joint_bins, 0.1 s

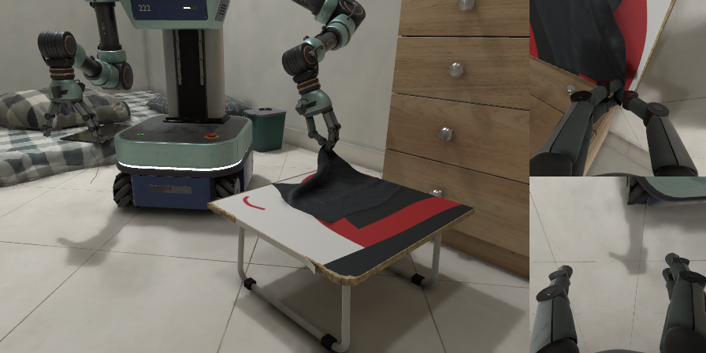R joints -13 0 128 0 -115 -90, 328 -238 298, 0 0 -100, 0 100 0, 126, tips 0 -75 146, 12 74 147, -12 74 147. L joints -35 63 123 27 -79 93, 307 480 282, 12 36 -92, -52 -77 -37, 0, tips 0 4 146, 12 -1 147, -12 -1 146. Torso joints 194. Camera 1352 424 559, -94 -10 -34, -11 99 0

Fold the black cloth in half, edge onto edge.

128 128 128 128 128 128 255 128 128 128 128 128 128 128 128 128 127 144 123 144 135 130 0 128 128 128 128 128 128 128 128 128 128
